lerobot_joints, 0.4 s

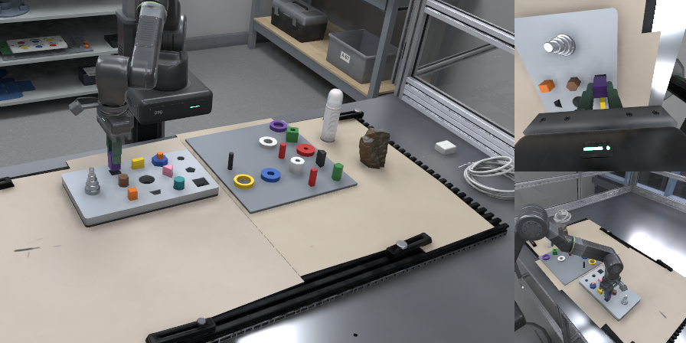R joints 29 50 65 0 65 61, 557 -346 909, -1 0 -100, -100 -2 1, 23. Torso joints 435. Base. Camera 1816 -758 1732, -70 47 -54, 49 86 10
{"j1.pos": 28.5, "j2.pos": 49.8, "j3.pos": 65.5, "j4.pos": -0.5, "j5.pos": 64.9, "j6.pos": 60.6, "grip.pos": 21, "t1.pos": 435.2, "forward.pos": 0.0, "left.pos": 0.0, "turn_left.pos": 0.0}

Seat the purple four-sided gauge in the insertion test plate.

{"j1.pos": 28.5, "j2.pos": 49.9, "j3.pos": 65.8, "j4.pos": -0.5, "j5.pos": 64.3, "j6.pos": 60.6, "grip.pos": 0, "t1.pos": 435.2, "forward.pos": 0.0, "left.pos": -0.1, "turn_left.pos": 0.0}
